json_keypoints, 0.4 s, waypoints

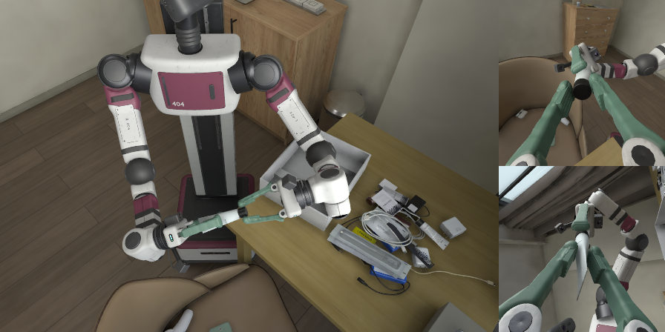R 496 82 242, -13 94 32, -68 15 -72, 14. L 485 153 266, 19 -95 -23, -89 -27 36, 22. Camera 910 155 983, -62 1 -79, 1 100 0
{"right": {"points": [511.2, -30.5, 203.5, 507.0, 79.7, 253.7, 484.1, 84.7, 229.5]}, "left": {"points": [462.1, 267.3, 294.3, 466.2, 147.2, 273.8, 504.1, 158.6, 258.5]}}

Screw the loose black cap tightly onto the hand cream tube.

{"right": {"points": [510.5, -29.8, 206.3, 509.0, 85.2, 243.4, 480.1, 81.8, 241.5]}, "left": {"points": [464.4, 266.9, 293.5, 469.0, 151.1, 258.5, 498.9, 153.1, 270.9]}}
